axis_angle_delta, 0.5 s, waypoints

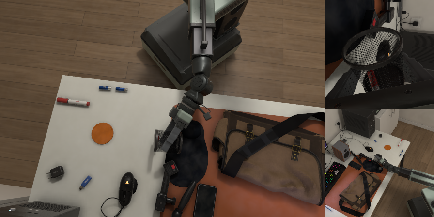R 665 551 814, 90 30 -32, 19 39 90, 79. Camera 737 644 1706, -16 -22 -96, -80 61 0

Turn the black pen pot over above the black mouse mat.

position: -0.1 0.2 0.0; rotation: -0.89 -0.27 0.36 3.2; gripper: 6.9
